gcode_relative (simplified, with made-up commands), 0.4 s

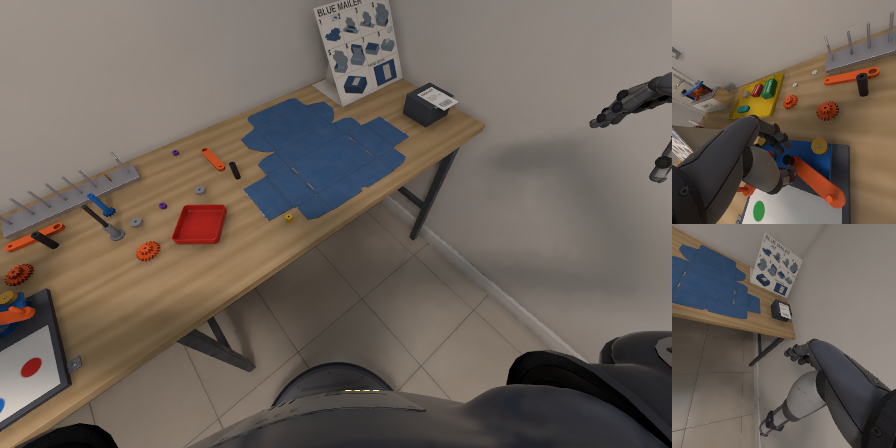R 379 -479 1128, 0 0 -100, 100 0 0, 96, tips 15 -12 123, 21 106 124, 4 106 125, -13 107 122, -28 104 102. L 346 639 891, 0 0 -100, -36 -93 0, 26, tips 15 -26 124, 24 -67 125, 6 -67 125, -10 -41 63, -22 -40 56. Base. Camera 121 -10 1395, 55 -8 -83, -14 -99 0

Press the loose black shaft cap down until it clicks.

T2 G91 G1 X0.6 Y1.0 Z11.9
T2 M100 (ring) 0.1 -0.2 1.5
T2 M100 (little) -0.3 -0.5 1.0
